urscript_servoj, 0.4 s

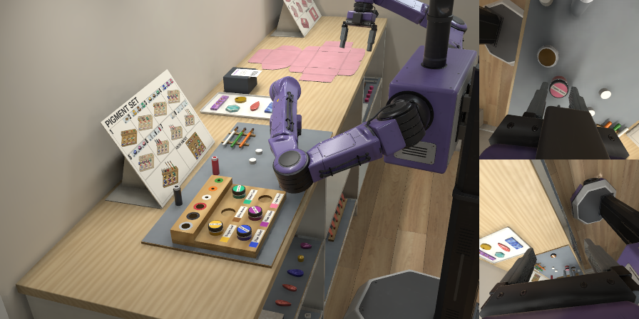R joints 138 89 69 105 70 134 69, 401 -393 236, 2 39 -92, -100 6 0, 94. L joints 65 42 116 115 -54 -133 -133, 441 136 50, 0 0 -100, 93 36 0, 44. Torso joints 668. Base. Camera -207 1497 885, 45 -75 -49, -87 -49 -6
servoj([2.4033, 1.5507, 1.2033, 1.8254, 1.2297, 2.3398, 1.2041]) # right
rq_move(0) # right
servoj([1.1328, 0.7407, 2.0315, 2.0083, -0.9433, -2.3274, -2.3183]) # left
rq_move(136) # left
set_torso([0.668])
set_base([0.000, 0.000, 0.0000])

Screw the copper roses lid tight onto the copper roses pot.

servoj([2.4016, 1.5532, 1.2020, 1.8276, 1.2307, 2.3358, 1.2055]) # right
servoj([1.2880, 0.7839, 1.8752, 2.0058, -0.9452, -2.1741, -1.4339]) # left
rq_move(229) # left
set_torso([0.669])
set_base([0.000, 0.000, -0.0001])
